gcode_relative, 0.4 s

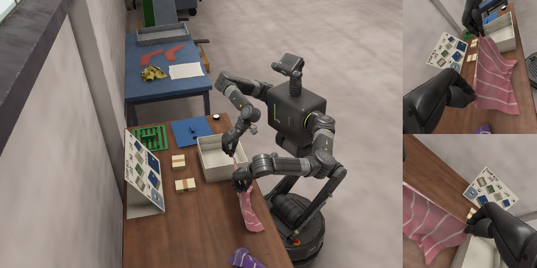R 479 80 270, 0 1 -100, 95 -31 -1, 0, tips 13 41 126, 20 52 126, 4 51 127, -12 47 122, -27 49 110. L 564 303 269, 0 0 -100, -23 97 0, 0, tips 13 -39 125, 17 -51 125, 4 -51 127, -13 -47 122, -28 -49 109. Base. Camera 1220 1210 1356, -38 -72 -58, -86 51 -7

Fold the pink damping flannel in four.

T1 G91 G1 X65.0 Y-24.4 Z-60.1
T2 G91 G1 X65.4 Y-24.8 Z-60.7 A-0.3 B-0.2 C9.6 S0.0
